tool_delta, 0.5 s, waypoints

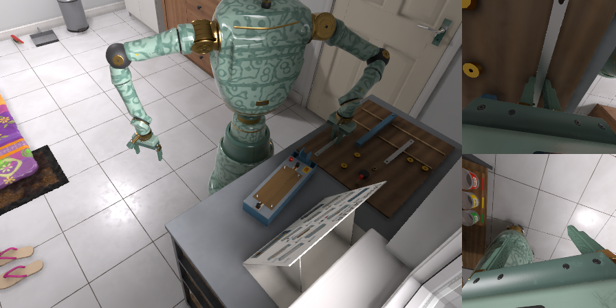R -354 1116 1016, 0 100 0, -94 0 34, 110. L 499 978 1005, 0 100 0, -66 0 76, 17. Base. Camera 1798, 2 73 68, 100 -3 0

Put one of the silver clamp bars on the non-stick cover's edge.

R500500500 L513505458500500500483 B500500500
